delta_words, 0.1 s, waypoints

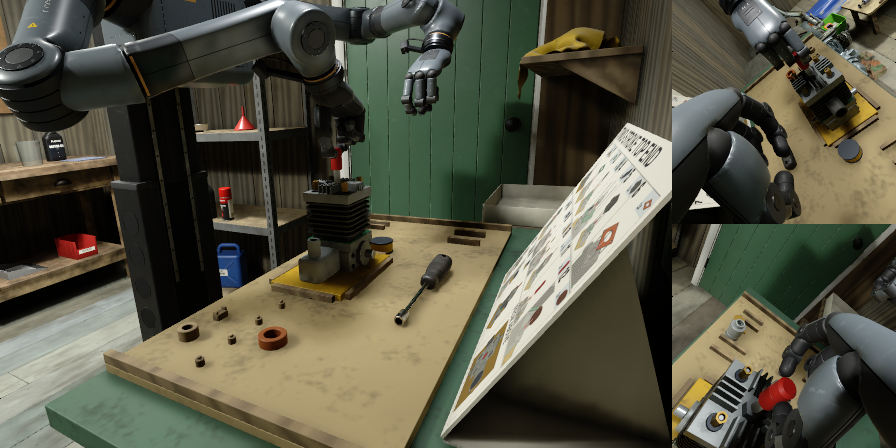R 1 78 737, 2 100 4, 49 -5 87, 13, tips 16 26 107, 26 66 109, 6 44 67, -13 42 59. L 176 16 890, 0 100 0, 50 0 87, 4, tips 17 -32 108, 25 -61 109, 6 -44 75, -13 -40 67. Base. Camera 301, -1 26 96, 100 5 0

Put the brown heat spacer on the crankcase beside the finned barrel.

R up 5 tipnear 1 close 1t501501500i500501500m500500506r500499505 L down 1 close 1t500500500i500499501m500500500r500500499 B500500500
